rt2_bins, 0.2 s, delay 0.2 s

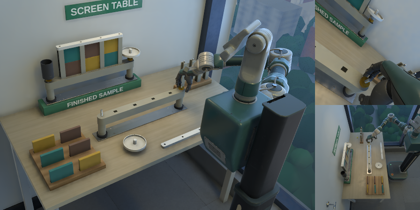R 572 -200 134, 0 0 -100, 100 3 0, 40, tips 15 23 125, 26 78 126, 7 78 127, -10 40 66, -21 39 59. Base. Camera -531 798 1073, 65 -49 -58, -56 -82 7

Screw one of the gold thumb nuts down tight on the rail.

0 122 154 127 128 128 128 170 128 128 128 128 128 128 128 128 128 128 128 128 128 128 128 128 128 128
